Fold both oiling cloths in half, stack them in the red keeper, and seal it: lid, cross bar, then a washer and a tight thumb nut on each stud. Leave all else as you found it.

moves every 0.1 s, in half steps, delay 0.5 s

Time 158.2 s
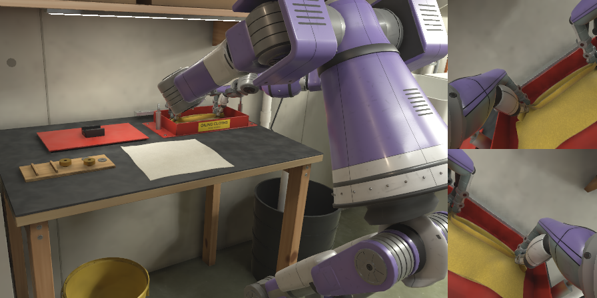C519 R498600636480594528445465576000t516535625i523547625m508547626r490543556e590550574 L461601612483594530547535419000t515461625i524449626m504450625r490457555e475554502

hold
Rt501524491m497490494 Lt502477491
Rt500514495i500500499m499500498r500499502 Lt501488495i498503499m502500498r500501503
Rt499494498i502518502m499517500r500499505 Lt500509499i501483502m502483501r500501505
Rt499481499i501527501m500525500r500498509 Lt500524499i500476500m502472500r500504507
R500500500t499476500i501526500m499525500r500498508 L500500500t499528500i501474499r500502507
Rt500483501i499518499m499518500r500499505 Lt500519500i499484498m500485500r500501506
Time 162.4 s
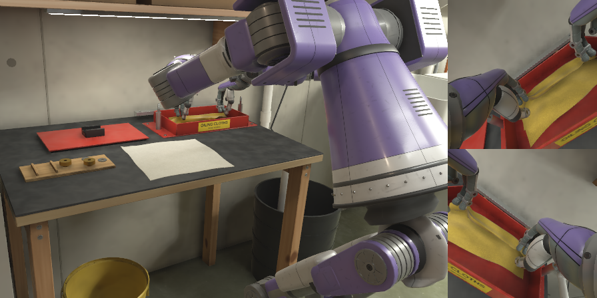C519 R505596624493599509442488580009t516535623i523559625m506559625r490540565e595544578 L468597601494599510550512414012t515467624i524440625m506440625r490460566e469550500

R500512500 L500512500
hold
hold
hold
R498502502t500494500i500505500m500505500 L498504502t500506500i500495500m500495500
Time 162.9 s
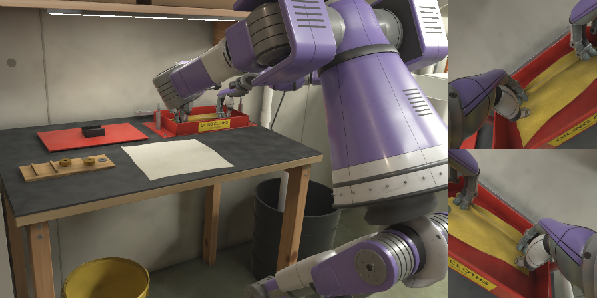C519 R505603624494599508442489580013t515533625i523561625m506560625r490540566e594546576 L468603602494599509550510414013t515467625i524439626m506439625r490460566e472551501

R497502506t500486499i500510500m500511500 L496504504t500514500i500489500m500489500
R497502506t500479499i500515500m500516500 L497502506t500521499i500484500m500485500
R497502506t500473498i500517500m500517500 L497502506t500528499i500483500m500483500
R497502506t501470497i500518500m500520499 Lt500531498i500482500m500483500
R496502504t501470497i500518500m500516500 L496504504t501530497i500484500m500484500
R496500504t500489500 L496504504t501523496i500488499m500488500
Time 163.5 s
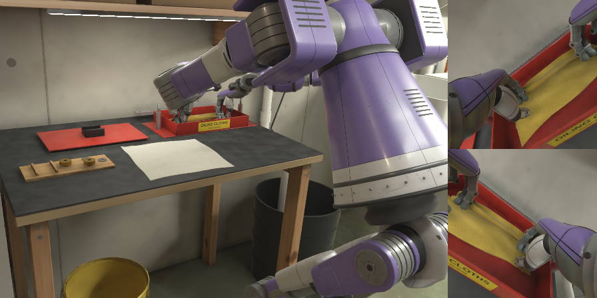C519 R505603624494599509442489580017t515531624i523563625m506563625r490540566e593547576 L468603602494599509550510414017t515469624i524437626m506436625r490460566e472552501

R497498506t499505502 L496504504i500495499m500495500
R495498507t499511503i500501500 L496502504t500503499i500499500
R494498505t500509502i500499500 L496500504t500497501
R496500504t500506501 L497500506t499493502i500501500
R497500506t500505500 L497500506t500490502
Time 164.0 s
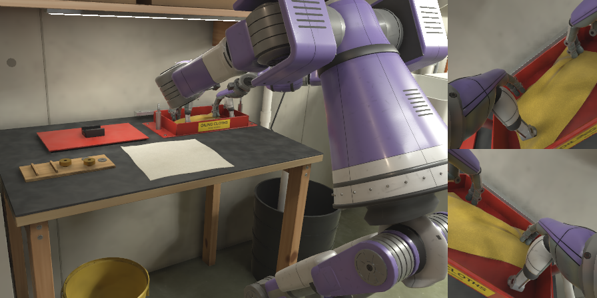C519 R504603626494599508442490580083t516492621i523590625m506590625r490540566e592547576 L467603604495599509550510414082t515508622i524410626m507411625r490460566e473551503

R497500506 L497500506t500491502
R495500507t500501500 L497500506t499493501
Rt500498500 L497502506
R496500504 L496502504t499497500
R497500506t500498500 L496502504t500497500
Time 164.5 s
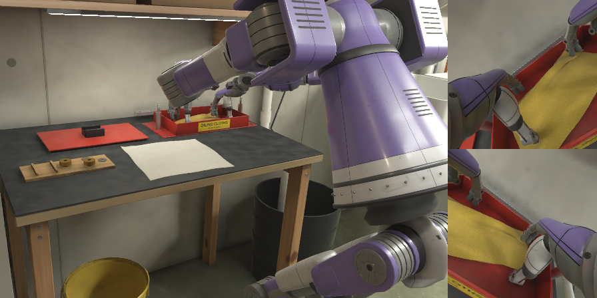C519 R503603627494599508442490580075t515502624i523592625m506592625r490540566e590546576 L466603605495599509550510414087t515511621i524408625m507408625r490460566e474550504

R497500506 L497500506
R497500506 L497500506t500497501
R496498504 L497500506
R494498505 L497500506t500498501
R494498505 L497500506t501497500
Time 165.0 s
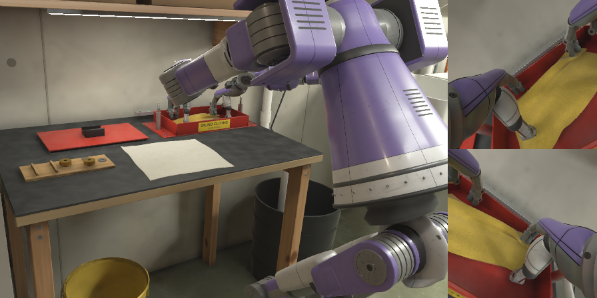C519 R502603629494599508442489580074t515503624i523592625m506592625r490540566e588546576 L465603606495599508550510414079t514502623i524408625m507408625r490460566e475549506

R496494502 L496494504
R498486502 L498486502t501498500
R500474502 L498474502t500500501
R500464502e507478509 L498462502502500500500t500501501
R504454496502500502500 L502452496504500502500
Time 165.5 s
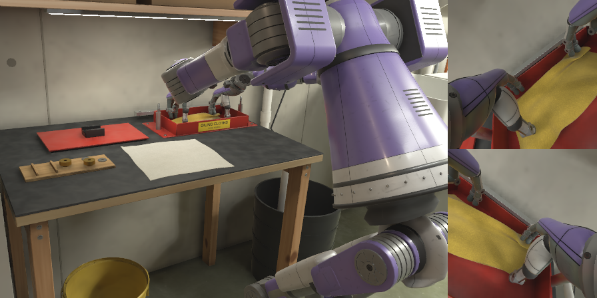C519 R501603630494599508442489581075t515502624i523592625m506592625r490540566e586545575 L464603608495599509550510414076t514499624i524408625m507408625r490460566e476549507

R507448491504500504500 L505448489506500503500
R505466493504500502500 L505468491
hold
hold
hold
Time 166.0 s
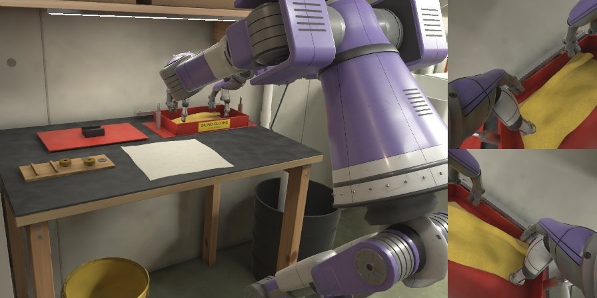C519 R500596631493599509442489580075t515502624i523592625m506592625r490540566e587543577 L464596609494599510550511414074t515498624i524408625m507408625r490460566e475547507

hold
hold
R500500498
hold
hold
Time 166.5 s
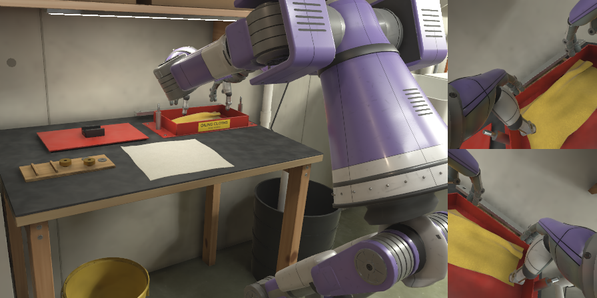C519 R501590630492599511442486580075t515502624i523592625m506592625r490540566e590541578 L465590607493599512550514414075t515498624i524408625m507408625r490460566e472546505

R507476469507500505500t500503500i500497500m500497500 L507476467506500503500t500497500i500504500m500503500
R512454436511500509500t500508500i500491500m500492500 L511456432513500507500t500491500i500509500m500508500e444510429
R509456417509500507500t500512500i500488500m500488500 L505456413511500507500t500488500i500511500m500512500e439506418
R499472412t500503500i500498500m500499500 L499472412t500495500i500503500m500502499
R491490412496500496500t500510499i500496500m500496499r500500498 L489488413496500498500i500501500m500501500
R483498409491500495500t500502500m500497500r500500499e477502496 L485498409491500495500t500497500i500502500m500503500
R481504410491500493500t500503500m500496500e469502495 L483504409489500493500t500493500i500505500m500506500r500499499
R481504410491500491500t501510499i500493499m500493499r500500498e463506494 L480506408487500493500t500499500i500502500m500501500r500499500
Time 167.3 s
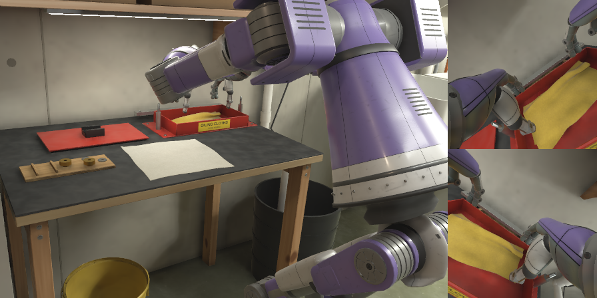C519 R502585623489598516442481579069t515505624i523588625m506589626r490540566e596541579 L466585601490598517549520415068t515495624i524413625m506411625r490460566e466547497

R481506412489500491500t500502500i500499500m500499500r500500501e463510492 L481506410487500493500t500497500i500502500m500502500
R481506410489500493500t500498500 L481504410489500493500t500501500i500500501m500501500r500500501
R483506409489500493500 L480506408489500493500i500500501m500501500
R483508411491500493500 L481510410487500493500i500499500
R481514410489502491500 L477512412487502493500i500500499
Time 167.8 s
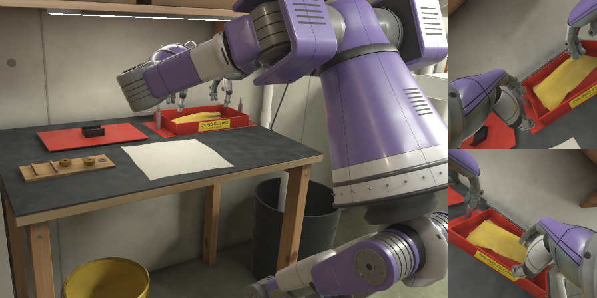C519 R500582598490599513442484580051t515514624i523580625m506581625r490540565e595543578 L463582576491599515549517415051t515486624i524420625m506420625r490460566e454547476

R483518409489504491500e445514474 L475516412487506493500
R483520413489506493500e447514471 L475520414487506493500
R483522413489506493500 L473522414487506493500
R483522415489506493500 L473524416489506493500
R485522417491506493500 L474522420489506493500
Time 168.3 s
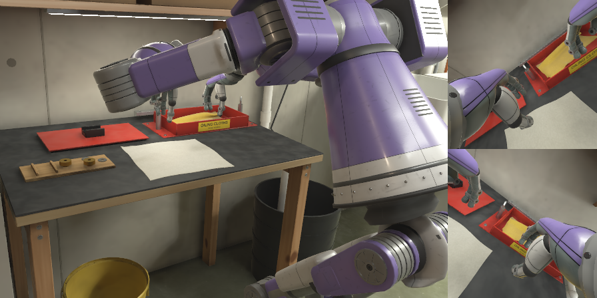C519 R495583574497600504441495581049t515515624i523579625m506579625r490540566e583547574 L458584551497600505550506414050t515485624i524421626m506421625r490459566e448542455

R491514449493504495500 L485514451
R496504484498502498500 L494504484
L500500500498500500500
hold
hold
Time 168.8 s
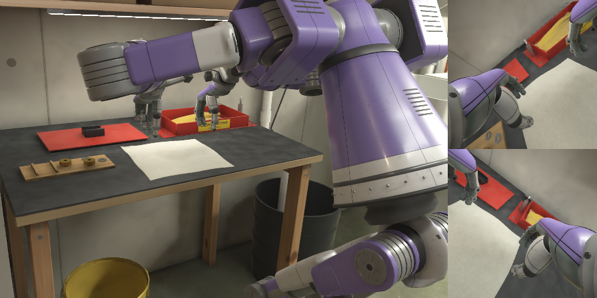C519 R491589549504600494446507584050t515515624i523579625m506579625r490540566e569552565 L451589527503600494545494411050t515486624i524421625m506421625r490459566e448532434

R500530500 L500532498
R502560500500498500500 L502560498
R502558498e514518495 L502558498
R500542500e508510497 L502542498
R500530500 L500530500e499504506
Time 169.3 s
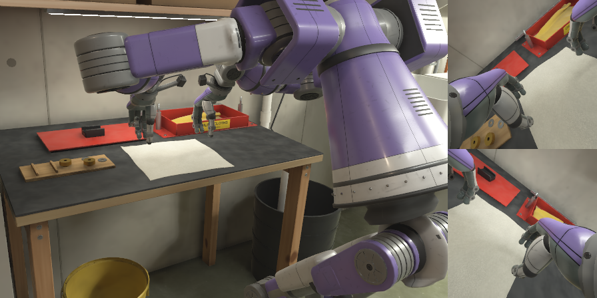C519 R489591542506599491448510585050t515515624i523579625m506579625r490540566e565554561 L450591521504599491543490411050t515486624i524421625m506421625r490459566e448528429

R500522500 L500522500e499502506
R500512498 L500512500
R502508496 L502510496
R505508491i501501500 L505508489
R509508487 L509508485i500498501m500498501
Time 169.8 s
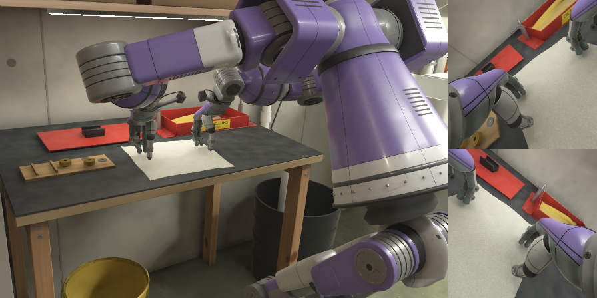C519 R490602542506599491447511584050t515515624i523579625m506579625r490540566e567558560 L450602520504599491544490411050t515486624i524421625m506421625r490459566e449532430

R510508481i501500500m501500500 L510510481
R510506481m501497500 L510510481i500502501
R508504483498500498500 L508506483498500498500m500504500
R503500492502500502500m500492500 L507504489500500500500i500505500m500506500
R494500503511500509500m500492500 L500502504511500505500i500506499m500506500
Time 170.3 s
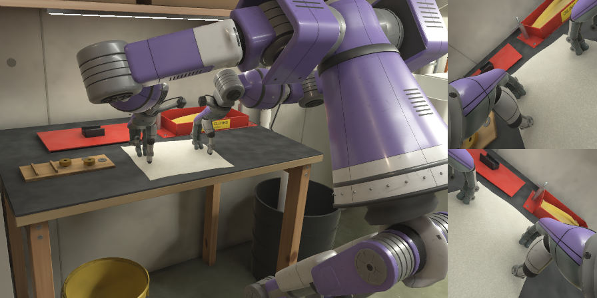C519 R490604542505600492447509584050t515515624i523579625m506580625r490540566e568559559 L450604520504600492544491410050t515486624i524420625m506420625r490459566e449532430

R487498513522500514500i499500500 L496502517521500510500i500507499
R489498511519500512500m500500501 L496500517521500510500m500500499
R493502507511500507500m500502500 L497502508513500507500i500499500m500499500
R496506504506500503500 L498506504506500503500
R500508502 L500510502i500498500
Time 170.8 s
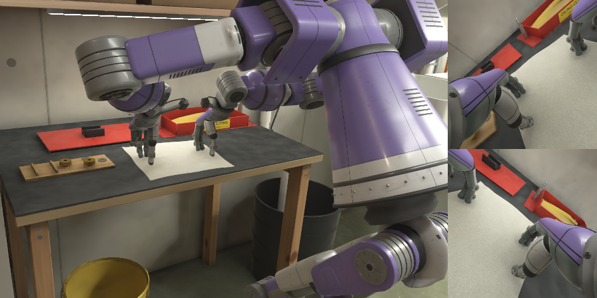C519 R491604539504600494447508585051t515514624i524580625m507581625r490540566e568560559 L451604517503600494544493410053t515486624i524416626m506419626r490459566e449530427

R500508502 L498510502t500497500
R498508504 L496510504
R495508509 L495510509t501496500
R493508513e499492506 L491510511t501495500
R492508517 L489510513t502492500
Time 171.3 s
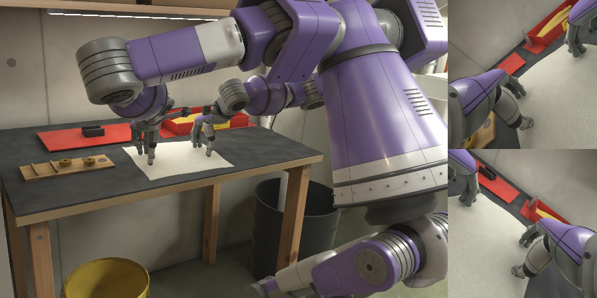C519 R489604542495600507447491584051t515514624i523580625m507579625r490540566e568560558 L450604521496600508544509410051t515488624i524422625m506421625r490459566e450531426

R492508521t501506500 L490510515t502489500
R494508517 L491510513t501486500
Rt501512500 Lt502482500
Rt501514500 Lt502480500
Rt501516500 Lt502478499
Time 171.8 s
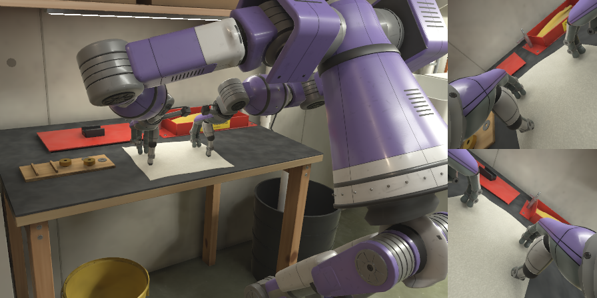C519 R488604543495600507447492584054t514510624i523580625m507579625r490540566e568559559 L450604522496600507544508410057t514493624i524421625m506421626r490459566e450532427

Rt501516500 Lt502478499
Rt501516500 Lt502478498
Rt501516499 Lt502481498
Rt501515499 Lt502482498
hold
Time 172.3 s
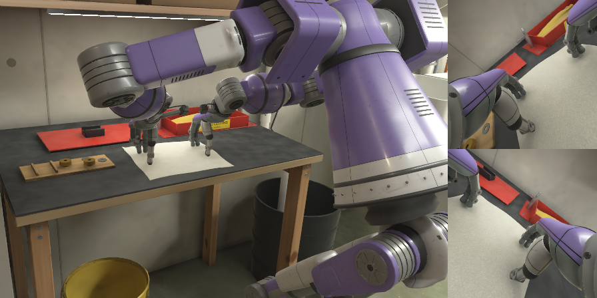C519 R487604544496600506447492584058t515507624i523580625m507579625r490540566e568559559 L449604523497600506544507410059t514495624i524421625m506421626r490459566e450533428

Lt502489498
Lt502492499
Lt502495499
Lt501497500
Rt502509498 Lt501499500
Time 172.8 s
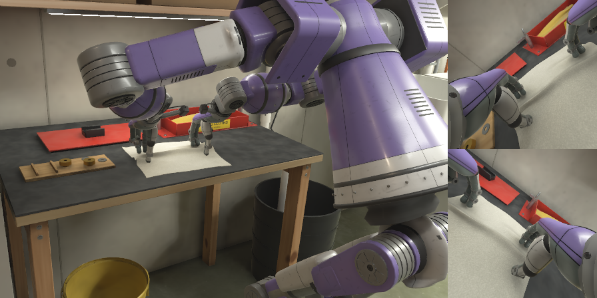C519 R487604544496600506447492584050t515515625i523580625m507579625r490540566e568559559 L449604524496600507544508410045t515481624i524421625m506421626r490459566e450533428

R501506506496500496500t501503499i500495500m500495500 L496506502494500497500t500501501i500505500m500505500
R502502504485500490500t501500500 L496504498483500492500t500502501
R504498500483500490500t499497500i500495500m500495500 L500502496481500492500t499503501i500505500m500505500
R503496494491500495500i500496500m500495500 L503500492489500495500i500505500m500505500
R505498491t499498500i500496500m500495500 L505502487i500505500
R505500489i500496500m500495500 L505502489i500505500m500506500
R505500491i500496500m500495500 L505502491i500505500m500506500
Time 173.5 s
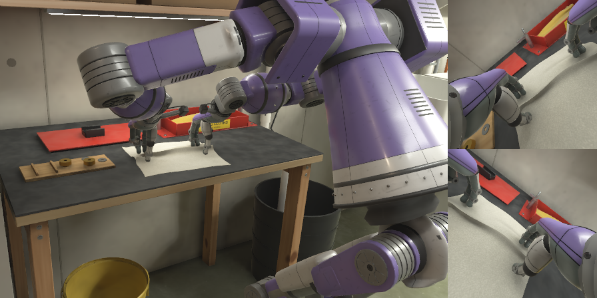C519 R487605545497600505447494584043t516520624i523579625m507578625r490540566e568559559 L449605524497600505544506410041t516478624i524422625m506422626r490459566e450533429

R503500494i500496500m500496500 L505502491i500505500m500506499
R503500494i500496500m500495500 L505502491i500505500m500507499
Ri500496500m500495500 Li500505500m500506499
Ri500496500m500495500 Li500505500m500505500
Ri500496500m500495500 Li500506500m500505500
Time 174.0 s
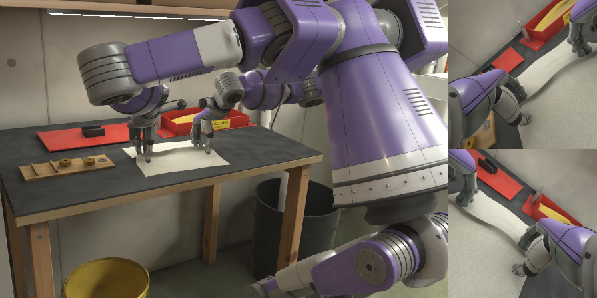C519 R489604543502600497447503585038t515517624i523571625m507570625r490540566e568559559 L449604522501600497544497410037t515480625i524430625m506427626r490459566e449533430

Ri500496500m500495500 Li500506500m500505501
Ri500496500m500495500 Li500507500m500505500
Ri500496500m500495500 Li499508499m500505500
Ri500496500m500495500 Li499509499m500506500
Ri500496500m500495500 Li499509499m500506500
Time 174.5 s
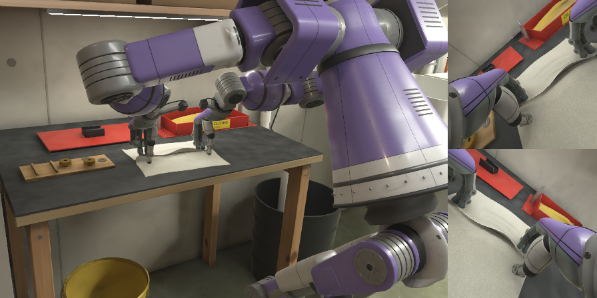C519 R489604542502600497447503585032t515517624i523565625m507562625r490540566e568559559 L450605521501600497544497410030t515481625i524436626m507435625r490459566e449532429

Ri500495500m500495500 Li500507499m500506500
Ri500495500m500495500 Li500508498m500506500
Ri500495500m500495500 Lm500506500
Ri500495500 Lt500491499i499503499m499503498r500500499
Ri500495499 Lt501482497i497506498m499506496r500500497
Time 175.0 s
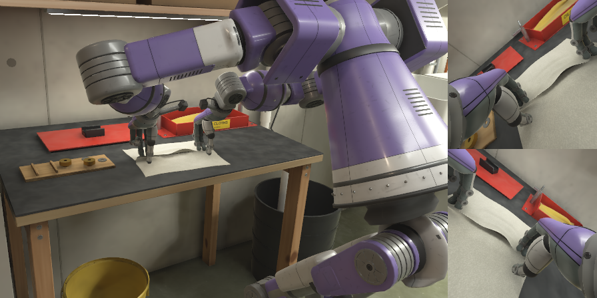C519 R489604542502600497447503585025t515517624i523559625m507554625r490540566e568559559 L450605521501600497544497410022t515481625i524444626m507443626r490459566e449532429

R500498500t500505500i500496499 L500498500t500492500i500501500m500502500r500501500
R500494500t501513499i499497499m499496498r500500499 L500494500t500494500r500500501
R500490500t500506500i500499500m499500500r501500500 L498490500t500496501
R500486500t500508500i500498500r501500500 L500486500t500494500
R500482500t500506501m500502501r500500501 L500482500t500493500
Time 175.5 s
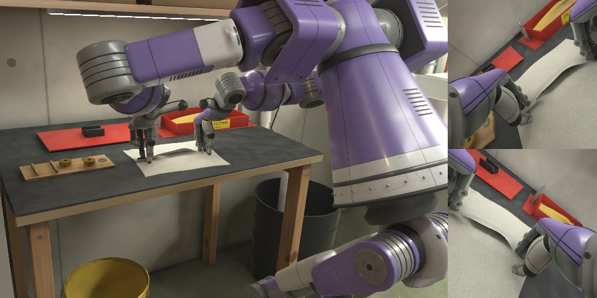C519 R489604542502600497447503585018t515517624i524552626m507547626r490540566e568559559 L450605520501600497544496410011t515479625i524453625m506452626r490459566e449532429

R500480500t500507500 L500478500t500492499
R500484500t500507500 L500482500t500491499i500499500
Rt500507500i501505502m500504500 Lt500490497i499502499m499504497r500500499
R500498500t500506500 Lt501483494i497506497m499508495r500500497
Rt500506500 Lt502476491i496509496m498511493
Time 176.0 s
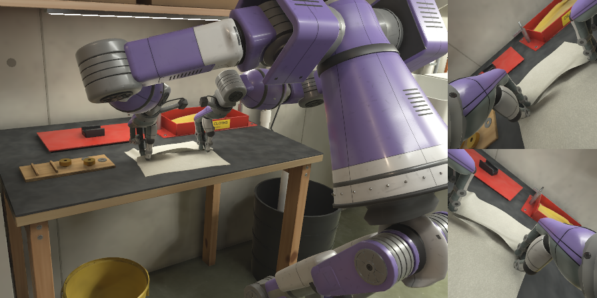C519 R489602542502600497447503585006t515526624i523548625m506546625r491540566e568559560 L450603520502600497544496410000t515469625i524454624m507453626r490460566e449531428

Rt500506500 Lr500500497
Rt500505500 Lr500500497
Rt500506498i499498499m500497499r500500499
Rt501510496i498495498m500495497r500500497 Lr500500497
Rt501508497i499496498m500496498
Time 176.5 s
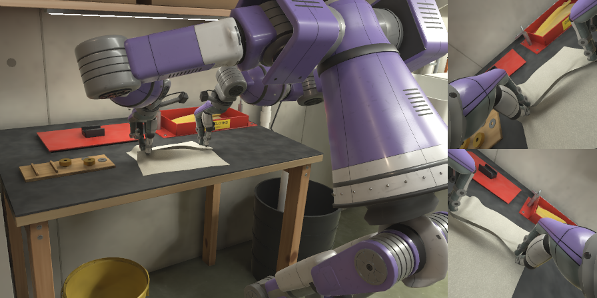C519 R489599542502600497447503585000t515536624i524548625m506549625r490540566e567558560 L450599520502600497544496410000t515466625i524454624m507453626r490459565e449530428

Rt501504499i500500499m500499500r500500497 Lr500499497
Rm500499500r500500497 Lr500499497
R502482504502500502500t501504499i500501500m500499500e499488510 L502482504504500502500
R505452512507500505500t500503498i501502500r500501499e500476520 L507452513508498503500r500499498
R508432519511498507500e502470524 L512432521511498505500
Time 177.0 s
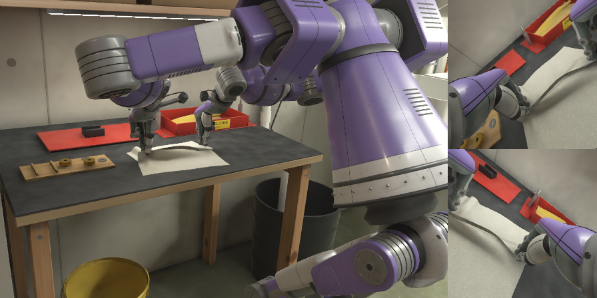C519 R489599542502600497447503585000t515540624i523548625m506549625r490540565e567558560 L450599520502600497544496410000t515466625i522454624m508453625r490459561e449530428

R510430523511498507500m500499499r500500501e504470522 L514430521511500507500r500499499
R517432530511498507500t501505499r499500500e513470525 L517432528513498507500
R524444540511498505500r500500499e527472531 L526444538511498505500
R534460553511498505500e544476534 L535458551511498505500
R541474566509498505500e564482538 L543474562509498505500
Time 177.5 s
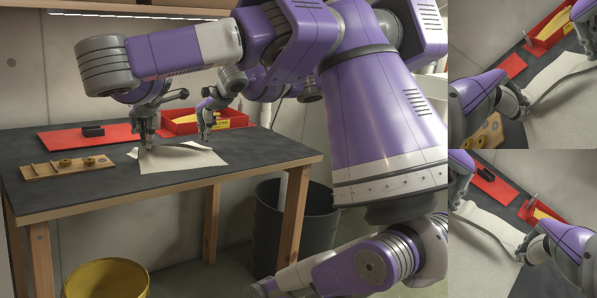C519 R490594543500600500447500585000t515539625i523547625m506549625r490541561e567555562 L451594522500600500545500410000t515466625i522454624m508453625r490458557e449529427

R545488570507498505500e574488535 L547486567507498505500
R547494569507498505500e580488530 L551492569506498503500e501548586
R548494571506498503500e581486524 L551494569508498503500
R545494570506498503500e580484518 L549494567509498505500
R547496569507498505500e582484514 L549496567507498505500
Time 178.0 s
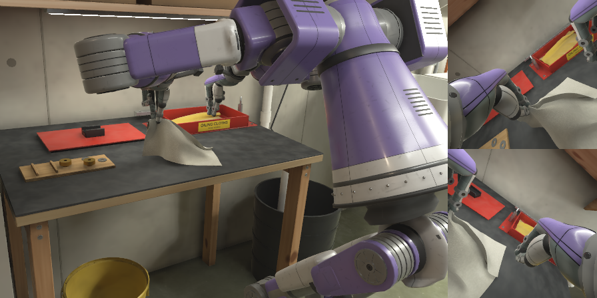C519 R495577554493599510445488583000t515540624i523547625m507549625r490541561e574547570 L457578532495599511546512412000t515466625i522454624m508453625r490457556e448530432

R548496571507498505500e583482509 L549494569506498503500
R544494572506498503500 L547496569506496503500
R540494574506498503500 L542496574509496505500
R526500574507498505500 L526500572509498505500
R507502572507498507500 L507500570509500505500
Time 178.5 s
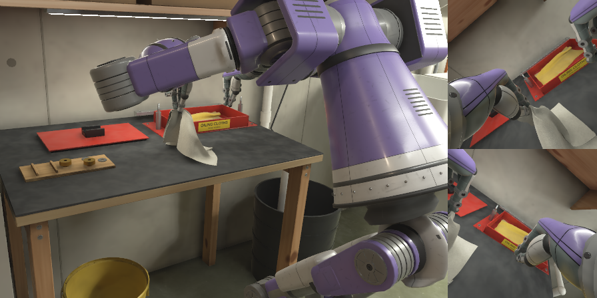C519 R508575573489598516444480581000t515540624i523548625m507549625r490541561e595543578 L470575551490598517547520414000t515466625i522454624m508453625r490457556e449543455

R489504568509500505500 L491504565509500505500
R479506565509500505500e490498503 L478506563509500505500e511498529
R472508559507500505500e484498504 L470508559508500503500e508494523
R470510559507500505500e478504502 L468510560508500503500e510498523
R472514555507500505500t500504498e476508500 L472516555508500503500e512502521
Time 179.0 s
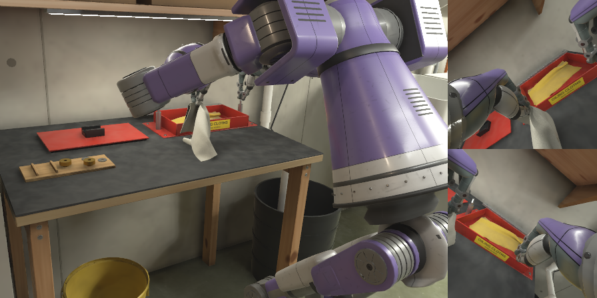C519 R519574593484596522444473578000t515540624i523548625m507549625r490541561e615539579 L481574571486596523548527417000t515466625i522454624m508453625r490457556e457550478

R473520549e474510501 L473520549
R474526541502500502500e474510499 L476524541
R475530535502500502500t500504499e474512497 L475530535502500502500
R479532532e474512497 L477534533
R479534532e472512497 L479536530
